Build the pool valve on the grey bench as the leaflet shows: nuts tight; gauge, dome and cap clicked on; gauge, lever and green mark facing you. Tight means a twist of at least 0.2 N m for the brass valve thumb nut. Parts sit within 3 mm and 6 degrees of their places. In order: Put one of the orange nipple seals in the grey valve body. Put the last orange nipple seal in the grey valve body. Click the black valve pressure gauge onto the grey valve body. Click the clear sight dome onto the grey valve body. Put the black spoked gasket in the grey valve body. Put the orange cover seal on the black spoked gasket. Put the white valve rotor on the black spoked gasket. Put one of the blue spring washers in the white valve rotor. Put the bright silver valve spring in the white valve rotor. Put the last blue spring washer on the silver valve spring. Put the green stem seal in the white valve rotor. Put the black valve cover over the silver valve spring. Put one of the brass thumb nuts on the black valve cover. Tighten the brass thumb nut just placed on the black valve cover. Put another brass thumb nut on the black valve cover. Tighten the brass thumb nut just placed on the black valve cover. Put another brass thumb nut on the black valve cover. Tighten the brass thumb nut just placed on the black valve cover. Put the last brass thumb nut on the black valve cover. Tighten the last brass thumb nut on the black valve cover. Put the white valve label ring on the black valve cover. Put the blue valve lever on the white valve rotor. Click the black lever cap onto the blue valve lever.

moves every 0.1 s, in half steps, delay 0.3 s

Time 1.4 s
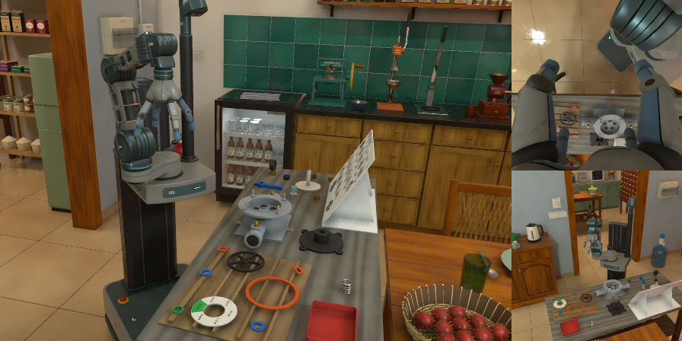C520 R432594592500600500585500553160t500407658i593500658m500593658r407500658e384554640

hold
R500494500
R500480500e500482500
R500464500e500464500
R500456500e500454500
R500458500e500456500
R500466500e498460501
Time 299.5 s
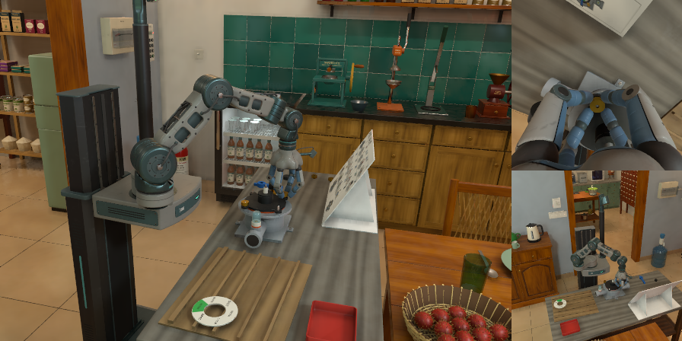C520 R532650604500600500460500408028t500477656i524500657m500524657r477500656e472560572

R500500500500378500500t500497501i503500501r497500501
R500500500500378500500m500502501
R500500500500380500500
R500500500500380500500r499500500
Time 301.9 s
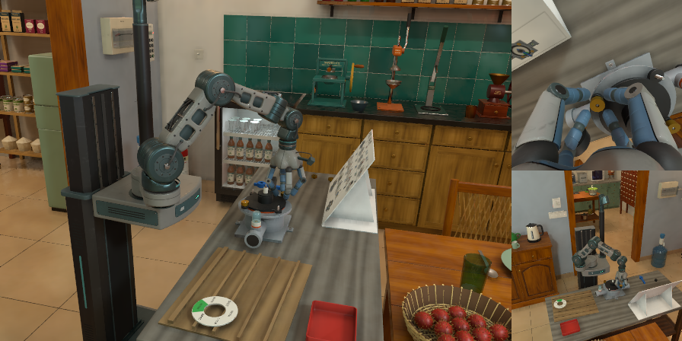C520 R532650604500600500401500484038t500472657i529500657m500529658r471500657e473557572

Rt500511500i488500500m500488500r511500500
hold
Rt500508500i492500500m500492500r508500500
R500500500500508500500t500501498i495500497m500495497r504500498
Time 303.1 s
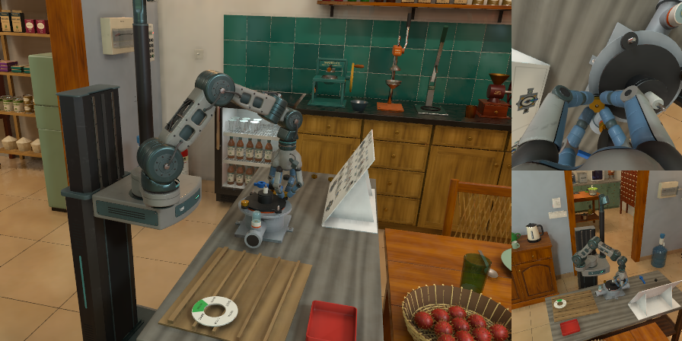C520 R532650604500600500417500555021t500480656i521500657m500520657r480500656e473556573

R500498502500622500500m500488494
R500498502500620500500e498508500
R500498502500620500500
R500498502500622500500
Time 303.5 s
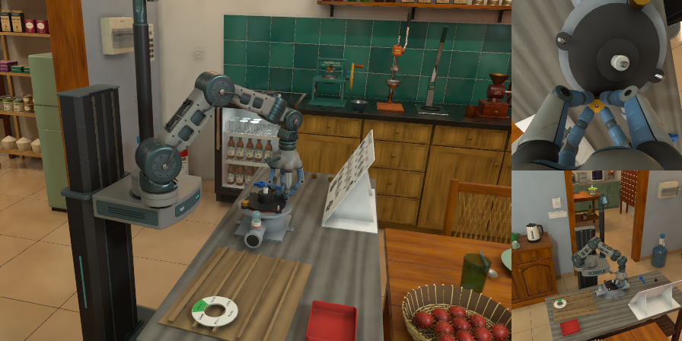C520 R532650604500600500503500600020t500480656i520500657m500519656r481500656e473557573

R502498502502622500500
R500498502502622500500
R500498502500622500500
R500498502500622500500e498506500
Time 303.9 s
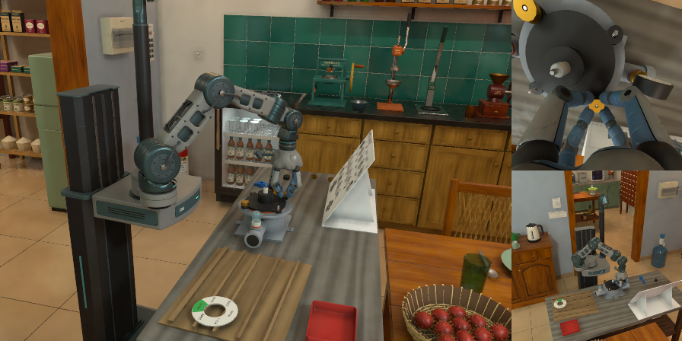C520 R532650604500600499580501561020t500480656i520500657m500519656r480500656e473558573

R500498502500620500500
R500498502500620498500
R502498502500622500500
R500498502500622500500e496504498
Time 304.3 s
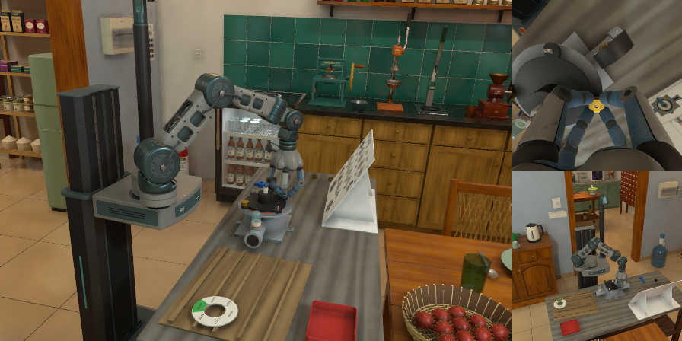C520 R532650604499600500597501476020t500480656i520500656m500520656r480500656e473558572

R500498502500622498500
R500498502500622498500
R502498502500622500500
R502498502500622500500e498506500
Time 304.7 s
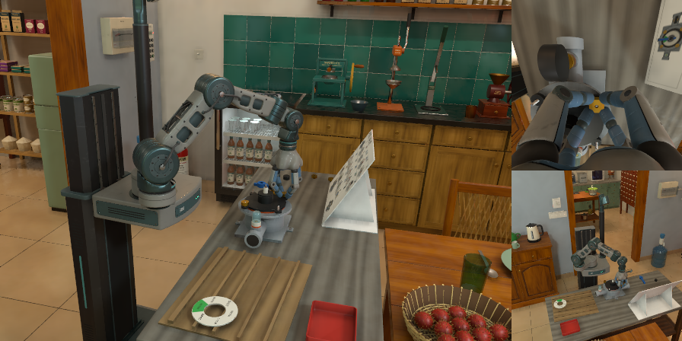C520 R532650604499600500542500409020t500480656i519500656m500520656r480500656e473559572

R500498502500622498500
R500498502500614498500
R502498502500572500500i488499494r511499495
hold
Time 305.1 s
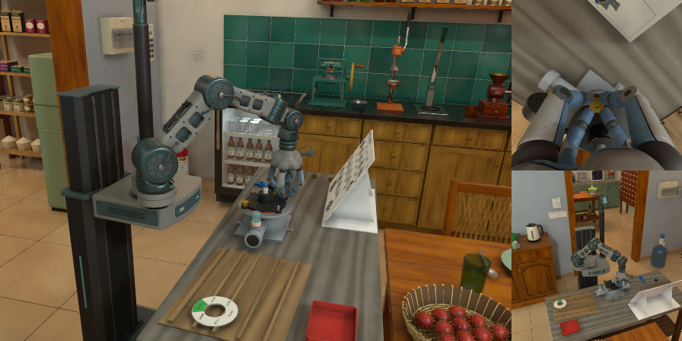C520 R532650604500600500455500411020t500481656i520500656m500520657r480500656e472559573

R500498502i488499494r511499496
Ri487499494r510499496
Ri487499493r510499495
Rt500503499i493499497m500493497r505499497
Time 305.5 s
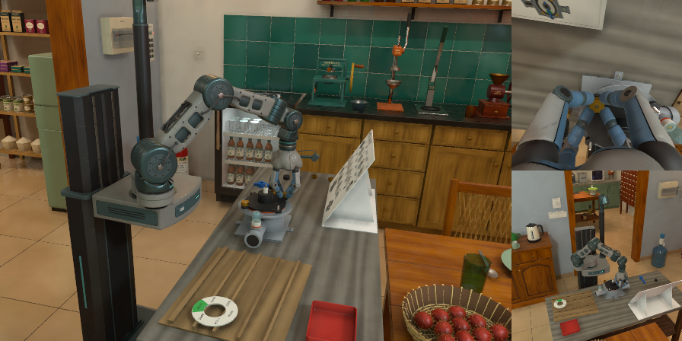C520 R532650604500600500422500438020t500481656i520500657m500520657r480500656e472560573

R500498502500496500500t500501500i500500499m500501500r500500499
R500498502500468500500t500498500i502500500m500502500r498500500
R500500502500422500500t500496500i504500500m500504500r496500500
R500500500500390500500t500493500i506500500m500506500r494500501e498504500
R500500498502380500500t500493501i507500500m500506500r494500501
R500500498502380500500i505500500m500505500r495500501
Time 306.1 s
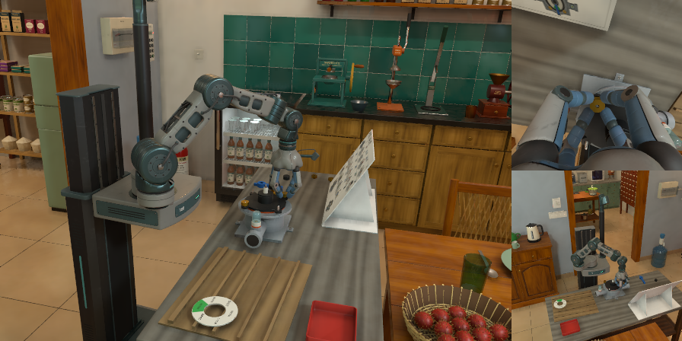C520 R532650604500600500433500426024t500479656i522500657m500523657r479500656e472559573

R502500500500380500500m500502500
R500500500500378500500t500499501
R500500500500378500500
R500500498500380500500r499500500e500502500
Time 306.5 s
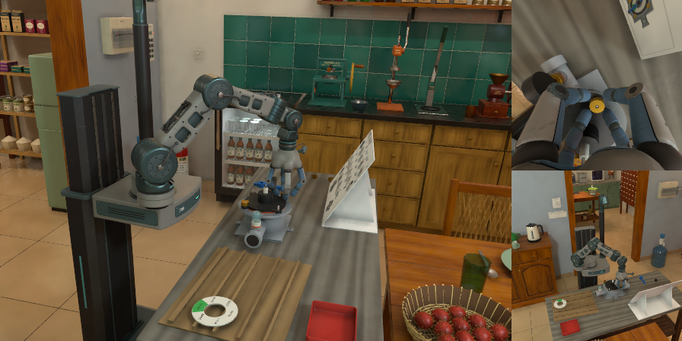C520 R532650604500600501514501401038t500472657i529500657m500529657r473500657e472559572

R500500500500380500500
R498500500500378500500
R500500500500378500500
R500500500500380500500e500500500
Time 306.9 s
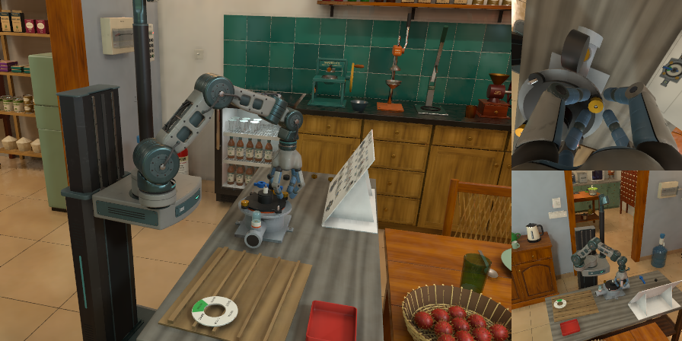C520 R532650604500600500586500449039t500471658i529500657m500529657r472500657e473559572

R500500500500380500500
R500500500498378500500
R500500500498378500500
R500500500500380500500e498502500
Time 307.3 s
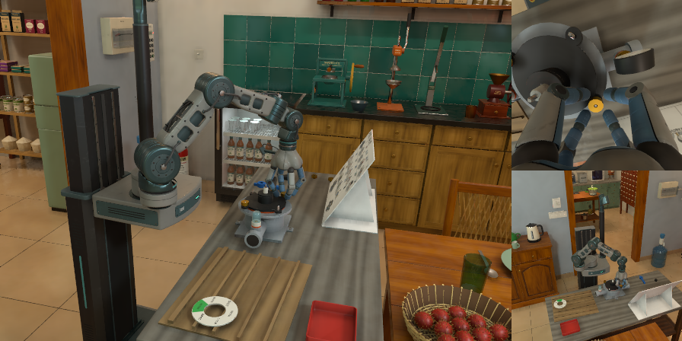C520 R532650604500600500594500535039t500471658i529500657m500529657r471500657e473558572

R500498500500380500500
R500500500500380500500
R500500502500378500500
R500500500500378500500
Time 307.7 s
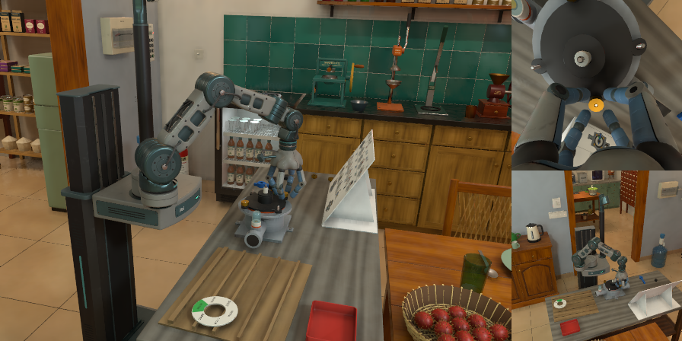C520 R532650604500600500542500591039t500471658i529500657m500529657r471500657e473558573

R500498498500380498500e498500500
R500500500500380498500
R498500500500380500500
R500500500500378500500
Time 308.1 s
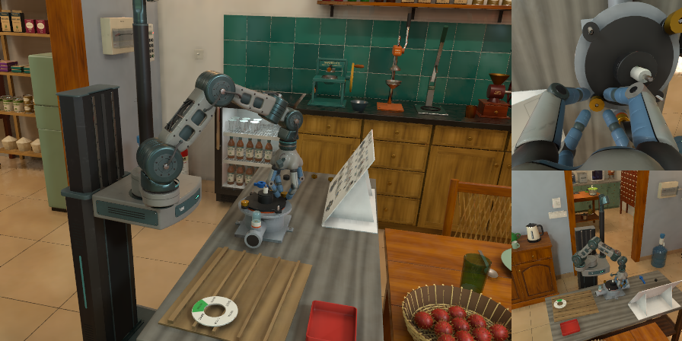C520 R532650604500600500446500584039t500471658i529500657m500529657r471500657e473557573

R500500500500378500500e500500500
R500500500500406500500
R500500500500454500500
hold
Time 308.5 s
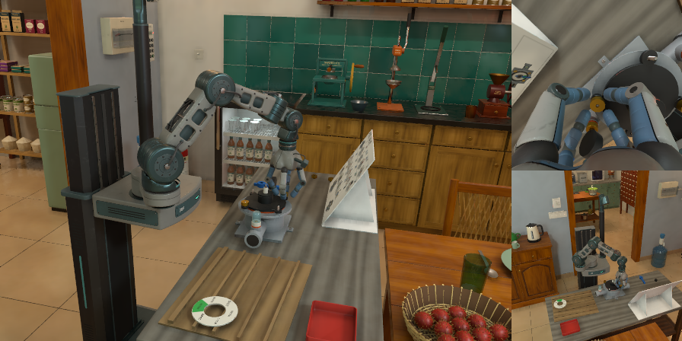C520 R532650604500600500401500511039t500471658i529500657m500529657r471500657e473556573

hold
hold
Rt500512500i489500500m500489500r511500500
hold
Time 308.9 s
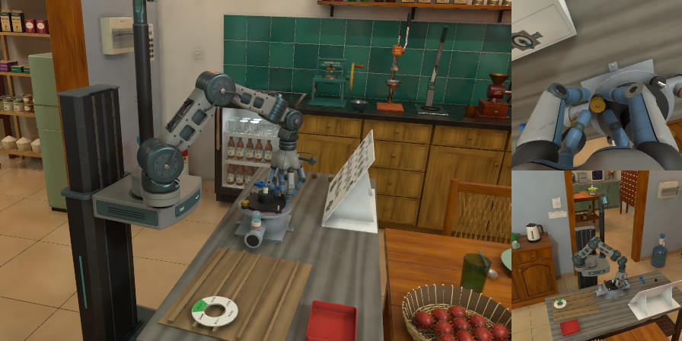C520 R532650604500600500402500479039t500471658i529500657m500529657r471500657e473557573

Rt500506499i489500500m500489500r510500500
R500500500500508500500t500501500i501500500m500501500
R500500500500548500500t500507497i493500496m500492496r506500497
R500500500500592500500t500516492i479500488m500478488r519500489
R498500500500614500500t500523487i466500479m500467479r530500480e496508500
